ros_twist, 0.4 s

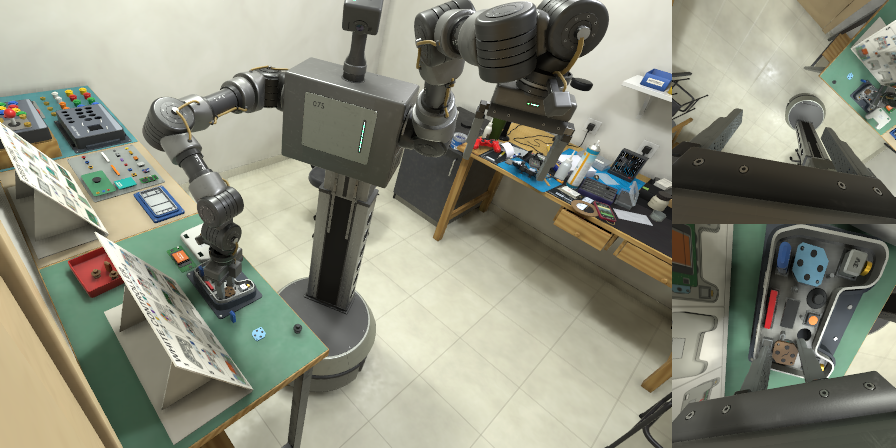R 522 -132 45, 0 0 -100, -100 0 0, 36. L 481 412 617, 0 0 -100, 0 -100 0, 110. Camera 1126 328 914, -74 -21 -63, -37 92 12

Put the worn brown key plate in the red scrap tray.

right_twist: {linear: {x: -0.005, y: -0.077, z: 0.092}, angular: {x: 0.00, y: 0.00, z: -0.08}}
right_gripper: {position: 0.032}
left_twist: {linear: {x: 0.000, y: 0.000, z: 0.000}, angular: {x: 0.00, y: 0.00, z: 0.00}}
left_gripper: {position: 0.110}
